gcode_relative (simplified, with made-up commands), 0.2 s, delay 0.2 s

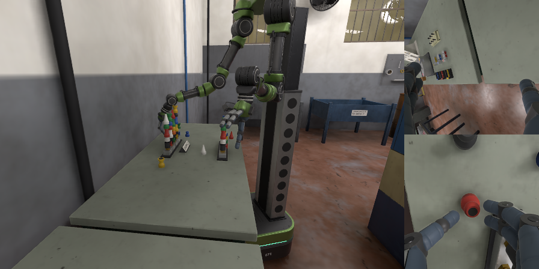R 607 -228 53, -14 3 -99, -97 18 14, 32, tips 0 -25 145, 12 24 147, -12 24 147. L 405 523 242, 52 49 -70, -51 -47 -72, 126, tips 0 75 145, 12 -74 147, -12 -74 147. Base. Camera 661 1187 462, -20 -93 -29, -98 21 0

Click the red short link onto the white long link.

T1 G91 G1 X0.3 Y0.2 Z-0.8 A0.0 B0.0 C0.0 S16.4
T1 M100 (thumb) 0.0 2.8 0.0
T1 M100 (index) 0.0 -3.2 0.0
T1 M100 (middle) 0.0 -3.2 0.0
